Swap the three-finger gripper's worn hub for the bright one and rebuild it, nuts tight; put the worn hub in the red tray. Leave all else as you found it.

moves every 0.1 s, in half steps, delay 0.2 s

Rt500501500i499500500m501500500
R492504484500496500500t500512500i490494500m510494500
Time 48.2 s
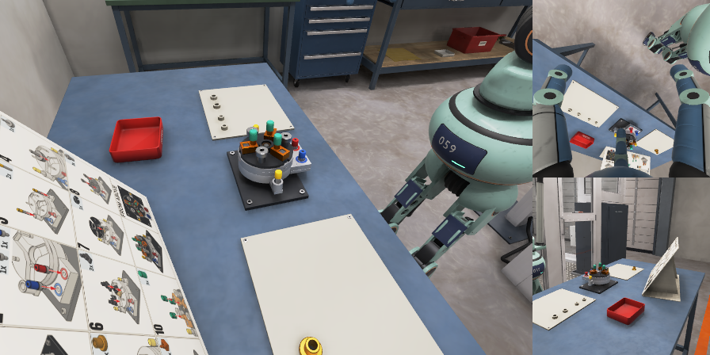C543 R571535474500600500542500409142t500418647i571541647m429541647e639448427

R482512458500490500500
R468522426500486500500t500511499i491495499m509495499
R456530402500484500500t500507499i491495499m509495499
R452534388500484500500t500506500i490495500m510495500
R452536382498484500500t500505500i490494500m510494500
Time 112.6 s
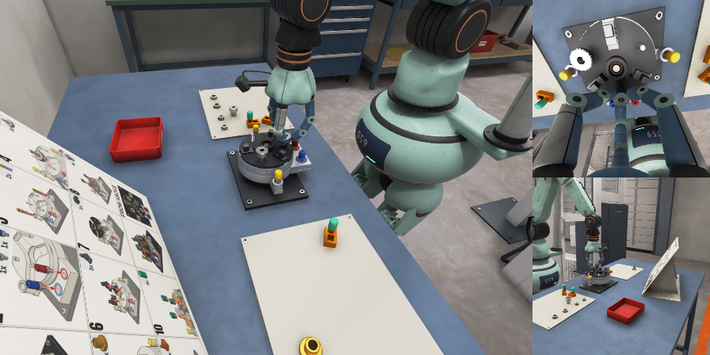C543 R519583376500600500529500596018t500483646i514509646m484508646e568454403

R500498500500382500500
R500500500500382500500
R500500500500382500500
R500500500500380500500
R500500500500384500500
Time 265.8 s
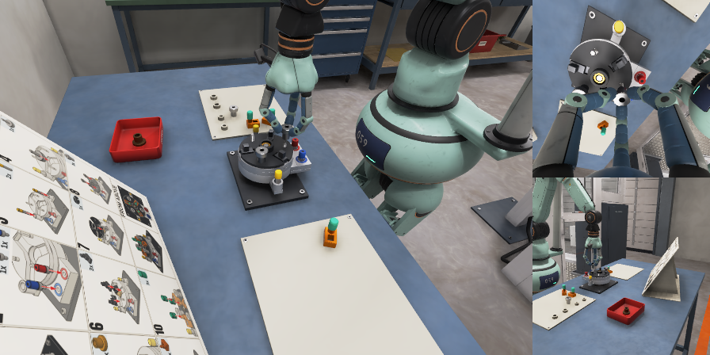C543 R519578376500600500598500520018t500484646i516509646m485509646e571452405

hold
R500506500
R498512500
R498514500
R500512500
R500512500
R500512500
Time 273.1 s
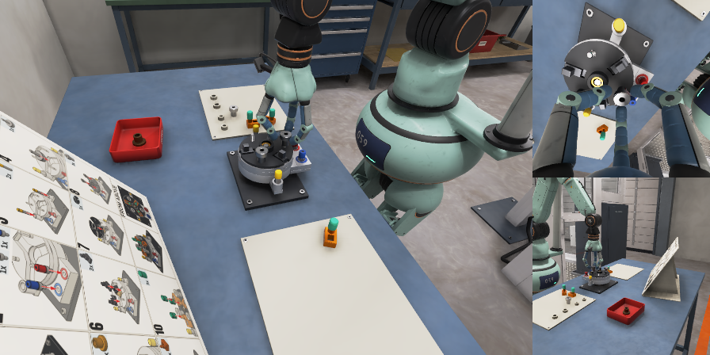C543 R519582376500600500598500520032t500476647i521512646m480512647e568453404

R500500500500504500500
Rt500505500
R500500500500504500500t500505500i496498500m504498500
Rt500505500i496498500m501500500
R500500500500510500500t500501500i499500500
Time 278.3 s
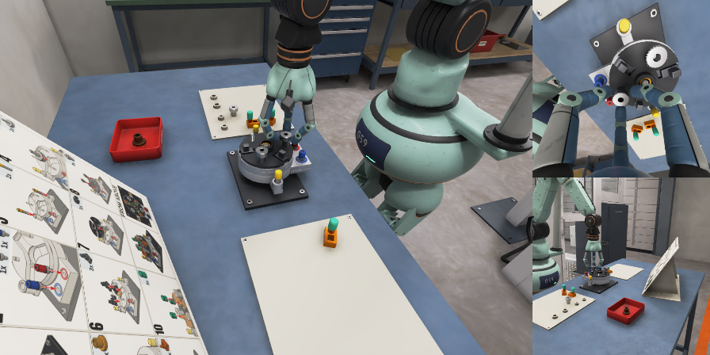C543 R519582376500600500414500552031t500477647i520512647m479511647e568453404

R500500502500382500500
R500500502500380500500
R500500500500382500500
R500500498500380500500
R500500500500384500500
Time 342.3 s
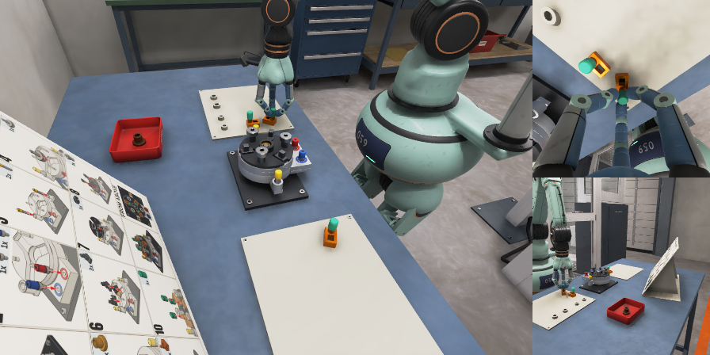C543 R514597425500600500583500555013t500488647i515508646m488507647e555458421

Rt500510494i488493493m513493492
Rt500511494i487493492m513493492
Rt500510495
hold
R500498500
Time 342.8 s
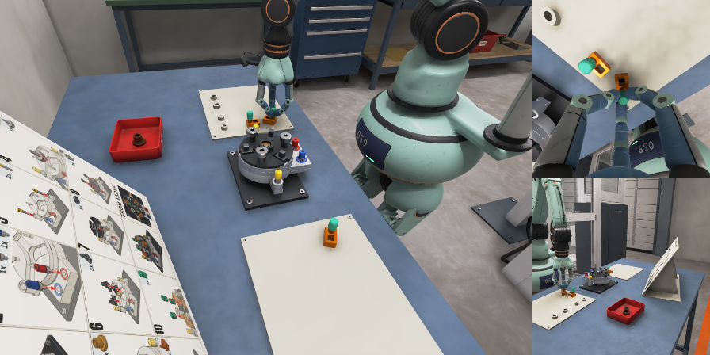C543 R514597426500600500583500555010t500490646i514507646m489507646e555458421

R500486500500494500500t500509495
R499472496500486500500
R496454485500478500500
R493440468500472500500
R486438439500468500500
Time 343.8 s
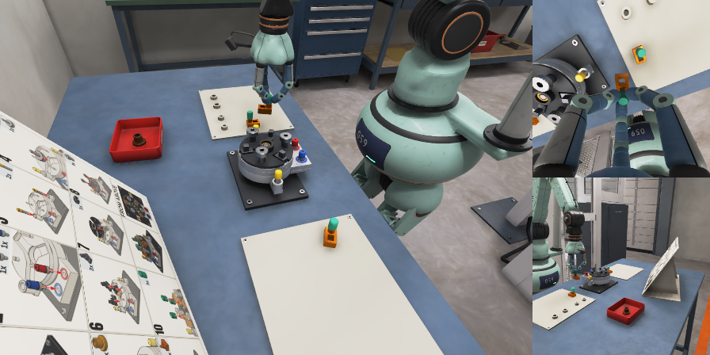C543 R510578407499600501561500579010t500490646i514508646m489507646e569452414

R476456392498470500500
R477464397498470500500
R481498420498470500500
R487532445498474500500
R493542472498484500500
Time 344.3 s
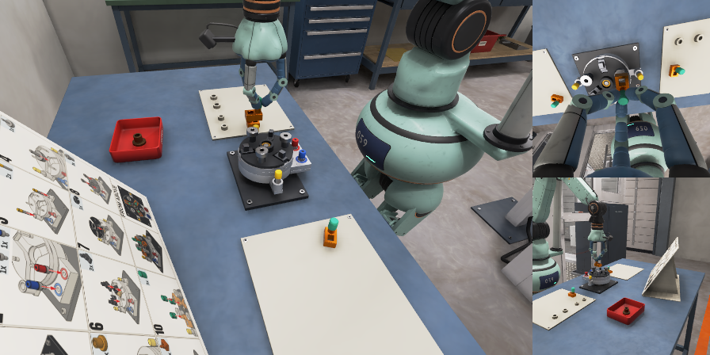C543 R504565379500600501535499594010t500490646i514508646m489507646e569453407

R497532491
R500518500
hold
Ri488492493m512494493
hold
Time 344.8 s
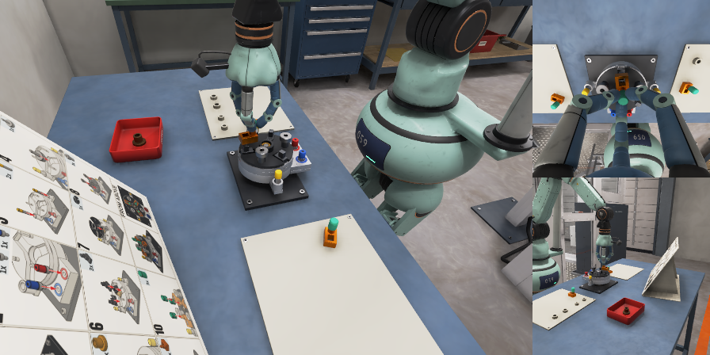C543 R502573371500600500523500597010t500490646i514508646m489507646e563456402

hold
hold
hold
R503506496500512500500
R503512494502522500500
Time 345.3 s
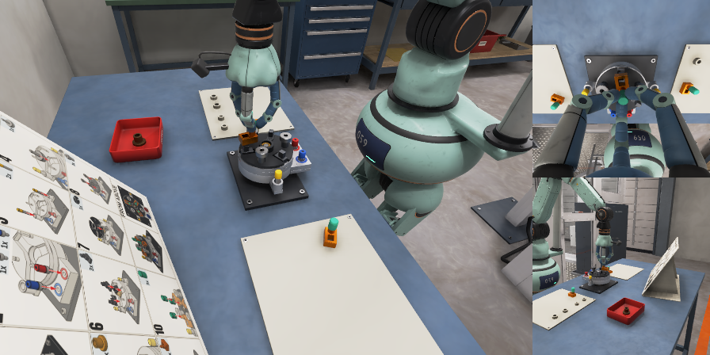C543 R502573371500600500523500597010t500490646i514507646m490507646e563456402

R503514496502516500500
R500514498
R500512500
R500512500i486493492
R500512500
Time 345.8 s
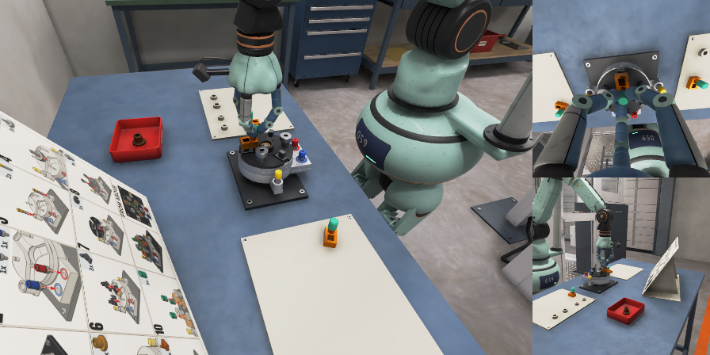C543 R502576370500600501533499594010t500490646i514507646m490507646e561457401

R500512500
R500508500
hold
hold
Rt500504498i493496497m506497497
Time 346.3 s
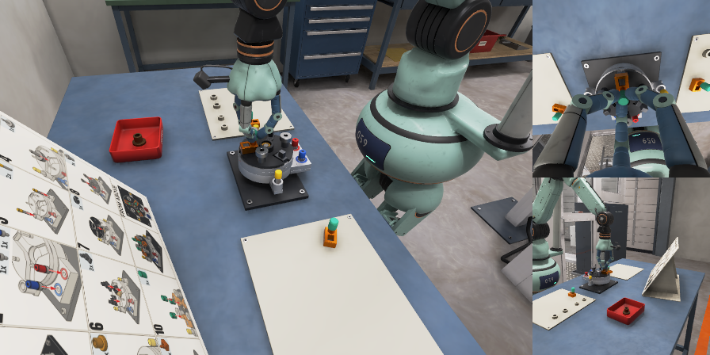C543 R502578370500600501533499594009t500490646i514507646m490507646e560458400

Rt500499500i499500500m501500500
Rt500498500i502501500m498501500
Rt500496500i503502500m496502500
Rt500489500i507505500m492504500
R500500500t500489500i509505500m492504500
Ri505503501
Rt500497501i500500501m497501501
hold
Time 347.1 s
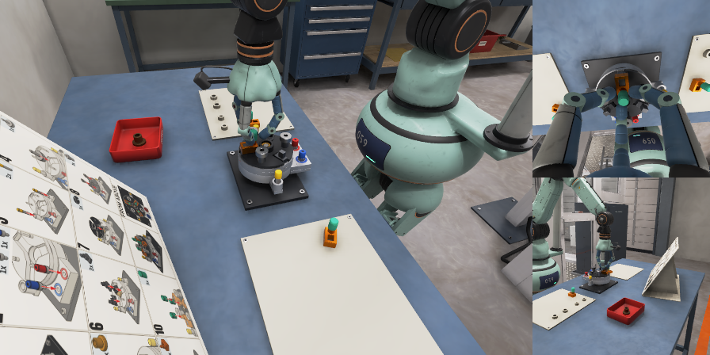C543 R502579370500600501533499594026t500480646i520511646m483510646e560458400

hold
R500490500500496500500
R500476500500488500500
R505460495500474500500
R513442486500458500500
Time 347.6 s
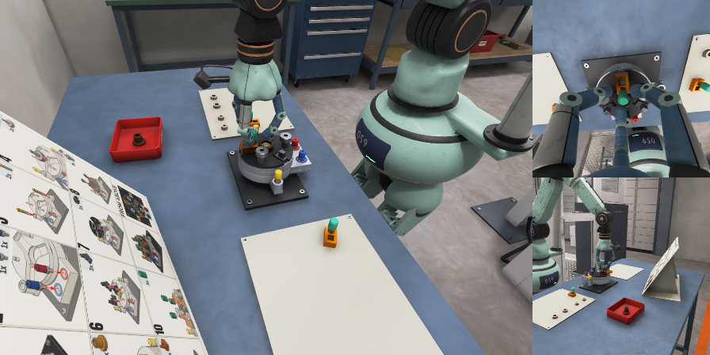C543 R503578370500600501532499595031t500477647i520511647m480511647e560458400

R532452465500446500500
R562486436500442498500
R580516414500442498500
R583532409498444498500
R584540411498444498500
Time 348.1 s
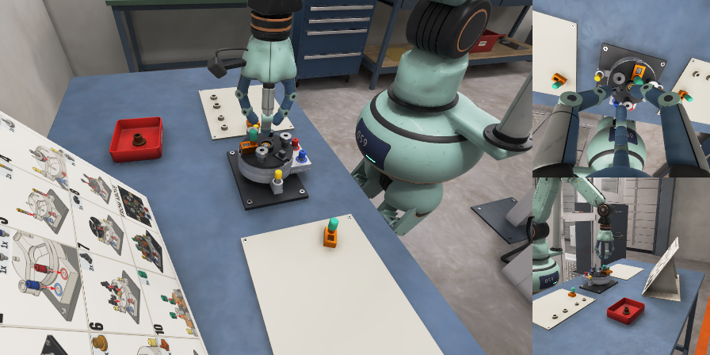C543 R510568362499600501492499600030t500477647i520511647m480511647e568454401

R584540411498442500500
R580546414498442500500
R570554425498444498500
R552556446498458498500
R527552472498480500500
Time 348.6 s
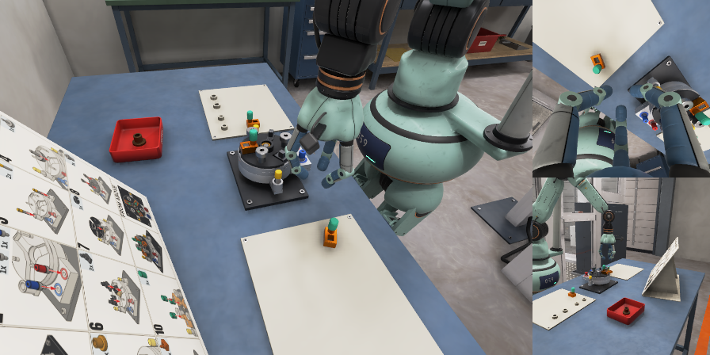C543 R533578339499600501442499581030t500477647i520511647m480511647e571456389

R510538490
R503518496
R500504500
hold
hold
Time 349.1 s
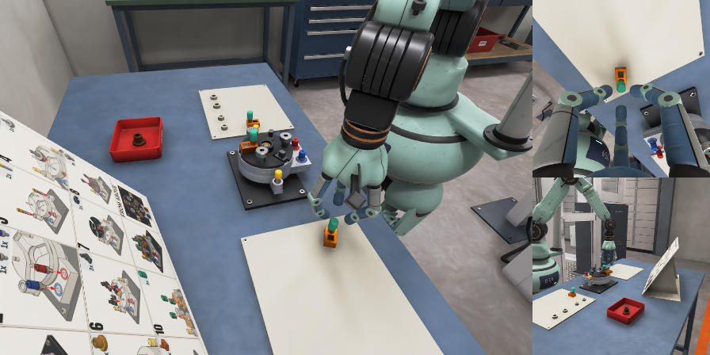C543 R540589331499600500427499568030t500477647i520511647m480511647e569461380

hold
R500518500500494498500
R500534498500490498500
R498536498
R500528500
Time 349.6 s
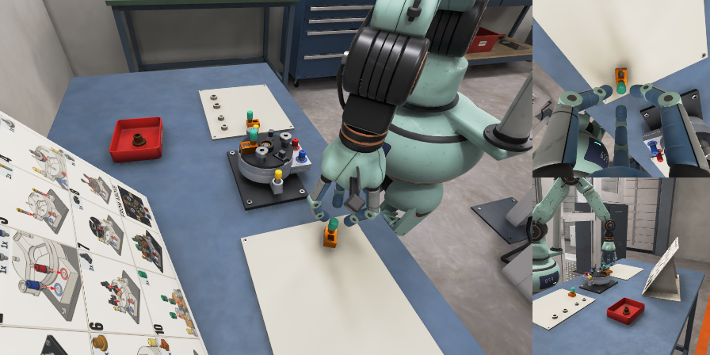C543 R540592331500600500425500566030t500477647i520511647m480511647e569462379

R500516502
hold
R500500500
hold
Rt500506500i495497500m505497500
hold
Rt500506500i495497500m505497500
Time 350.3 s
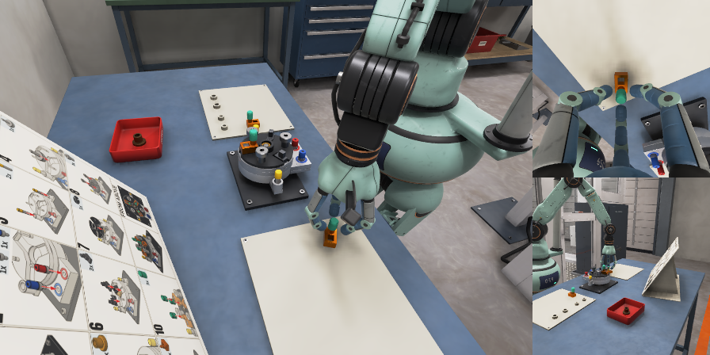C543 R540597331500600500424500565030t500477647i520511647m480511647e566465376

Rt500506500i495497500m505497500
Rt500506500i495497500m505497500
Rt500506500i495497500m505497500
Rt500501499i498499499m506497499
Rt500504498i495497497m505498497
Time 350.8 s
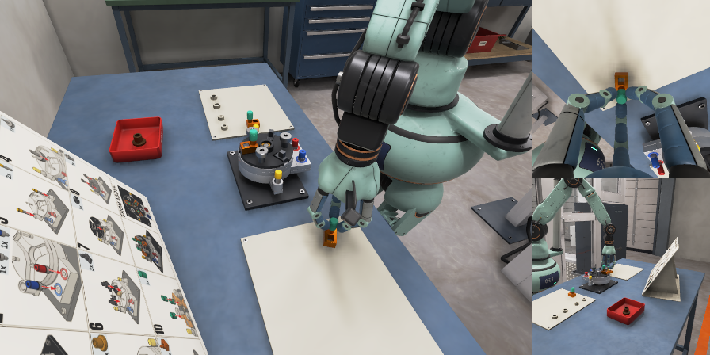C543 R540597331500600500424500565014t500486647i514508647m487507647e566465376

Rt500508496i490494494m509495494
Rt500512494i485492491m513492491
Rt500512494i484492491m513492492
hold
R500498500500498500500m513493493
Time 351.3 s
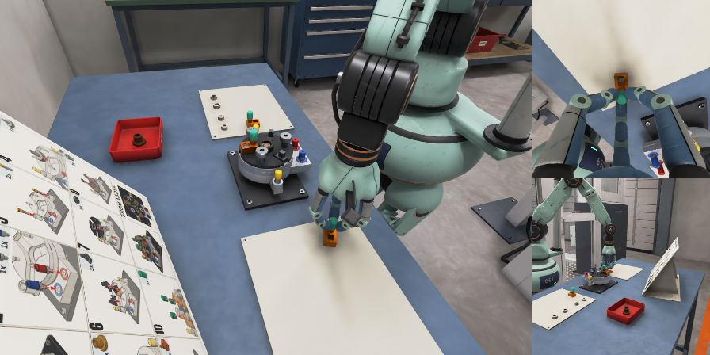C543 R540597331500600500424500565010t500487647i513507647m489506646e566465376

R500488500500490500500
R497474504500480500500i485491492
R489458516500466500500
R478446535500456500500
R462440556500452500500
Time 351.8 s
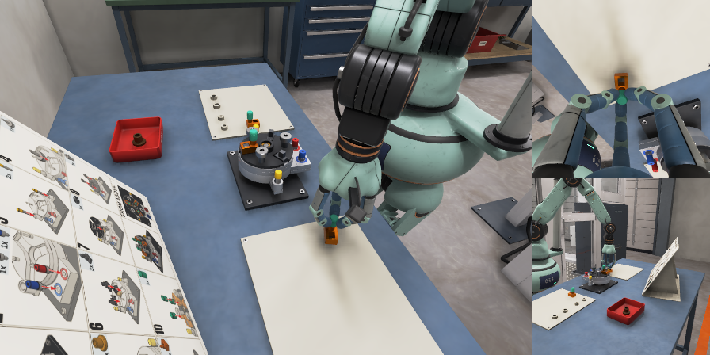C543 R540594331500600500419500559010t500488646i512507647m489506646e567464378

R449440574500450500500
R443440583500450500500
R443442585502450500500
R443442585502450500500
R443448581502452500500
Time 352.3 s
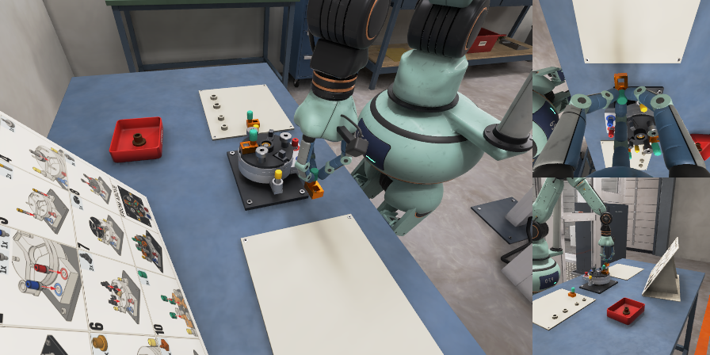C543 R529578347500600499402500518010t500488646i512507647m489506646e571455394

R452476569502454500500
R462506552502460500500i485490491m513494493
R479524529502476500500
R492526511
R500518502
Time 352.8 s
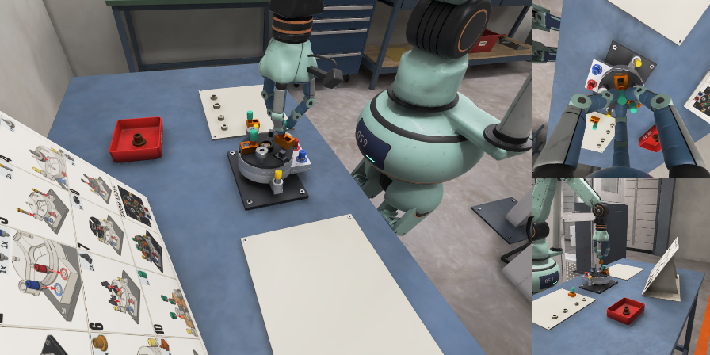C543 R515569367500600499403500475010t500488646i512507647m489506646e572452404

hold
hold
hold
hold
hold
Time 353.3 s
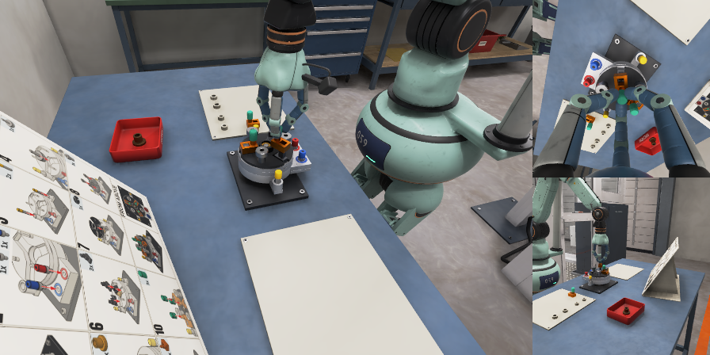C543 R514573368500600500404500471010t500488646i513507647m489506646e569453403

hold
R502506502496510499500
R501512504494518501500
R501514504496514501500
R500512500
R500512498
R500512500
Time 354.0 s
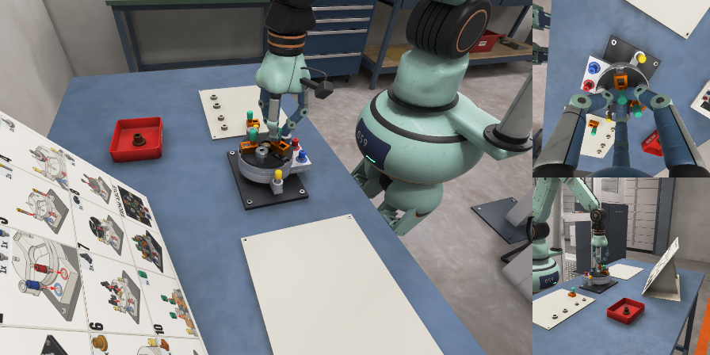C543 R514575369499600497402499480010t500488646i513506647m489506646e569453403

R502512500
R502512500
hold
hold
Rt501508496i488493493m510496495
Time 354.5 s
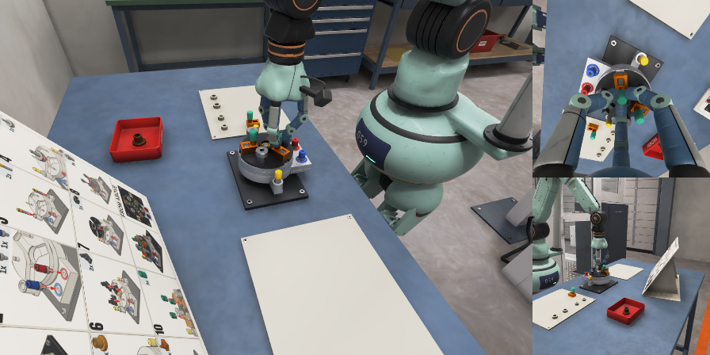C543 R515578369500600497402499480010t500488646i513507647m489506646e567454402

Rt500503499i496498498m503499499
Rt500499500i501500500m499500500
Rt500497500i503501500m497501500
Rt500495500i504502500m496502500
Rt500489500i508505500m491505500
Rt500491500i506504499m493504500
Rt500495500i503503499
hold
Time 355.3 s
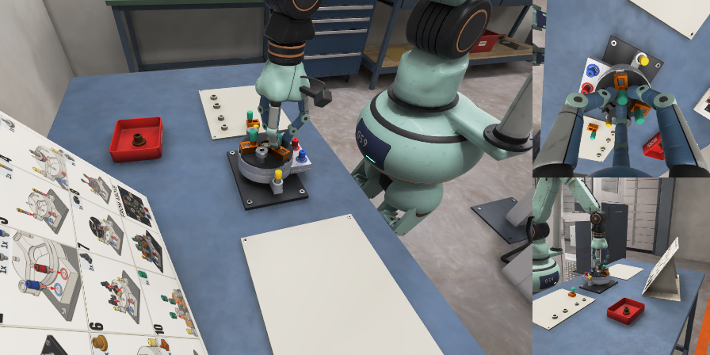C543 R515578369500600497402499480020t500482647i517509647m485509647e567454402

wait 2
R500498500
R500496500500498500500
R500484500500492500500
R498470502500484500500
R496452513502466500500
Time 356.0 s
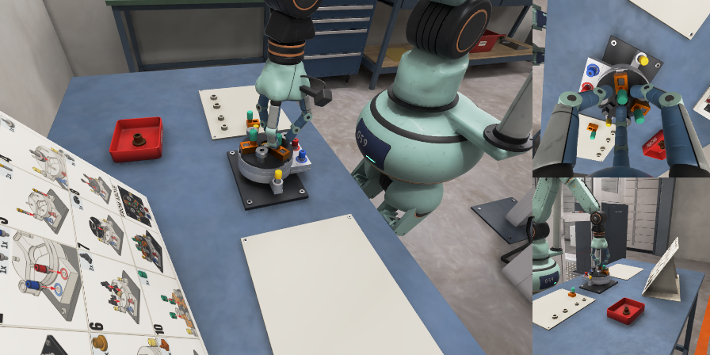C543 R515578369499600497402499479030t500477647i520512646m480511646e567454402

R491442531502450500500
R480468566502444500500
R468502600502444500500
R463526617502444500500
R463538621502444500500
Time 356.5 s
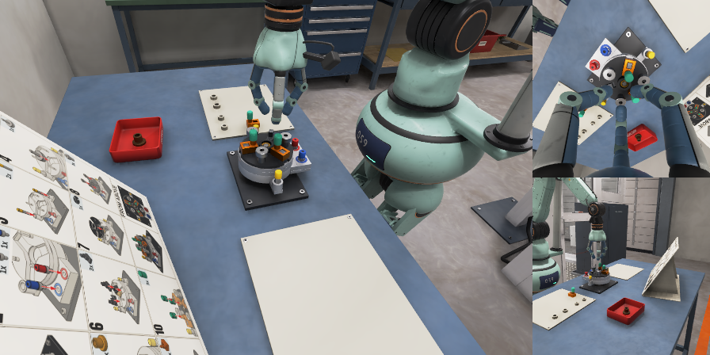C543 R512567376500600498415499447030t500477647i520512646m480511646e573451408

R465542622504444501500
R463542617504442503500
R467550606504444503500
R475556587504448501500
R484556556504468501500
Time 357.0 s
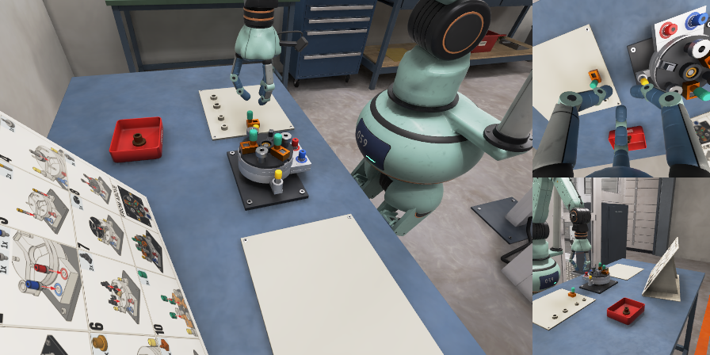C543 R502576408500600498454499411030t500477647i520512646m480511646e564454415

R492548525
R499528506502498500500
hold
R500502500
hold
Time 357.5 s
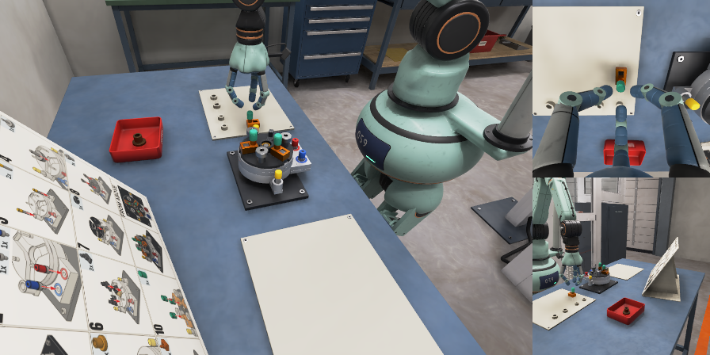C543 R498589421500600500478500403030t500477647i520512646m480511646e553460419

hold
hold
R500516502500506500500
R500534502500510500500
R500536502
R500528500500502502500
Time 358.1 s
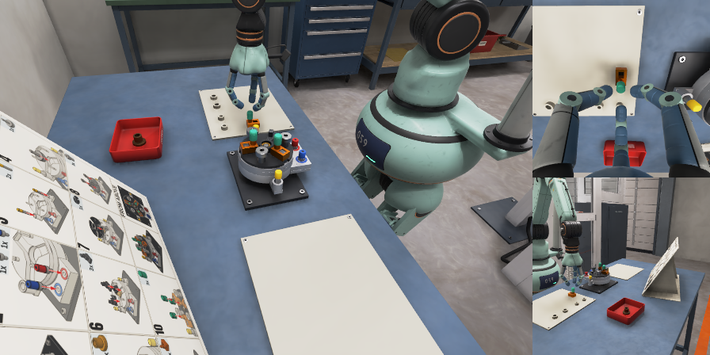C543 R498590421500600500476500403030t500477647i520512646m480511646e552460419

R502516500
hold
R500500500
hold
Rt500505500i496498500m504498500
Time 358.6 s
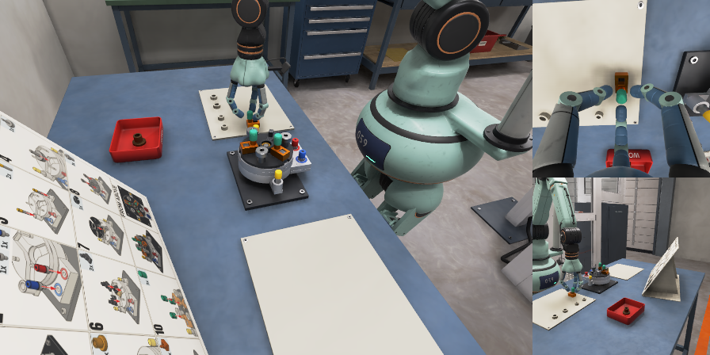C543 R498596421499600500473500404030t500477647i520512646m480511646e548463419

hold
Rt500505500m504498500
Rt500505500i496497500m504498500
Rt500505500m504498500
Rt500505500i496497500m504497500
Rt500505500i496498500m504497500
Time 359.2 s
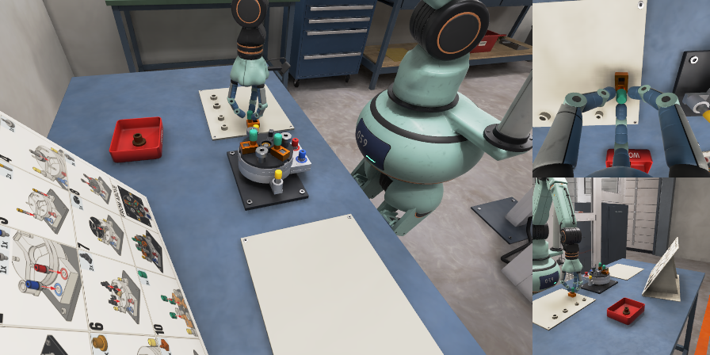C543 R498597421499600500473500404020t500483647i516510646m484509647e548463419

Rt500505500i496498500m504497500
Rt500502499i499499499m502499499
Rt500505497i493496496m507496496
R500498500500498500500t500509495i488493493m512494493
R500488500500490500500t500511494i486492492m514492492
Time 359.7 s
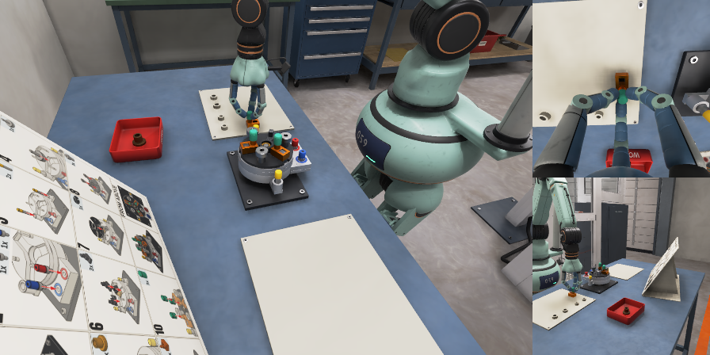C543 R498596421499600500473500404012t500488648i513508647m488507647e548463419

R500472498500478500500i486492492m513493492
R504454487500464500500
R509438469500452500500
R516432442500448498500
R522434419500446498500
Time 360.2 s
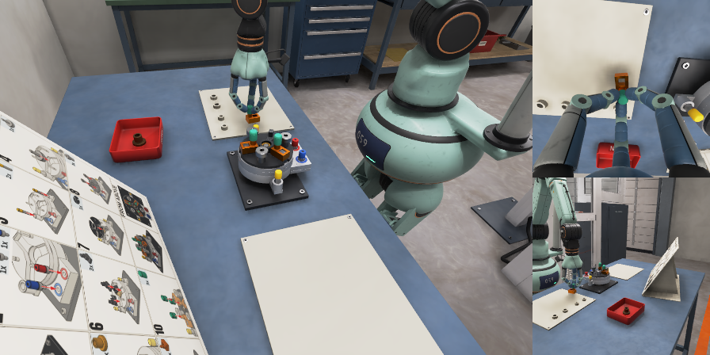C543 R498590420499600500489500401010t500489646i513508646m489506646e553460418

R527436405500446500500
R530438400500446500500
R530442400498446498500
R529450404498448498500
R524484421498450500500
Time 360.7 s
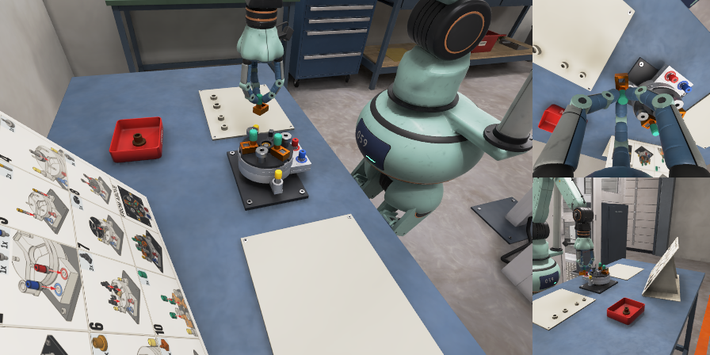C543 R505573399499600501539501408010t500489646i513508646m489506646e568452412

R517518440498454500500
R508534467498472498500
R502532488
R500518500
Ri486491492m512494494
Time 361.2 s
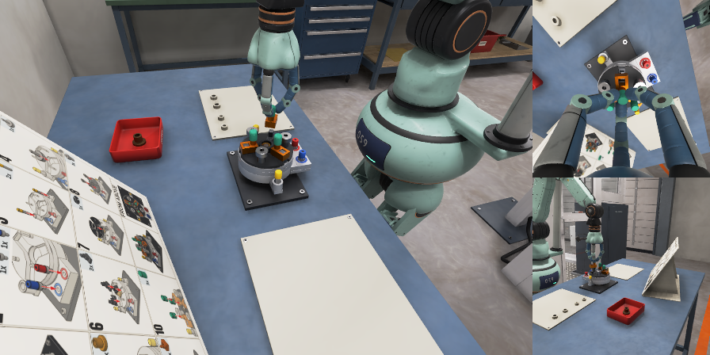C543 R511570380500600501573500431010t500489646i513507646m489506646e571452407

hold
hold
hold
hold
hold
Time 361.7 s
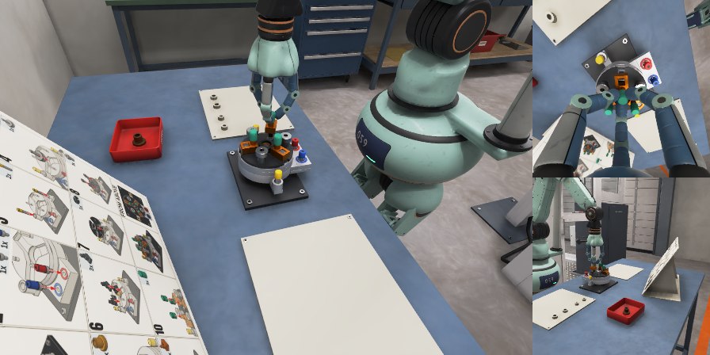C543 R511573380500600500573500431010t500489646i513507646m489506646e569452407

R498508500500508498500
R498514502502516498500
R498516502502512498500
R498514500
R500512500
R500512500
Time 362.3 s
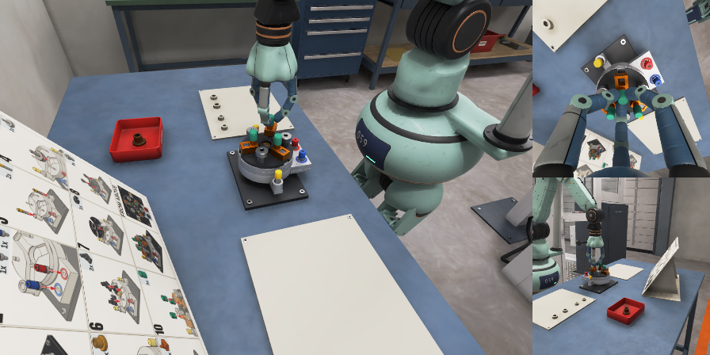C543 R510575380501600501567500426010t500489646i513507646m489506646e567453406

R500512500
R500512500
hold
hold
R500504500t501507497i489494494m509496495
